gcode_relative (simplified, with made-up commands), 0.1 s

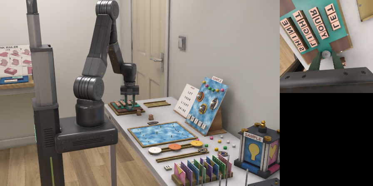R 346 222 48, 0 0 -100, 94 -33 0, 32. Base. Camera -216 -1478 653, 33 90 -28, 94 -35 -1

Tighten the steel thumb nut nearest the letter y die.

G91 G1 X-2.0 Y-0.4 Z10.7 A0.0 B0.0 C0.0 S50.3
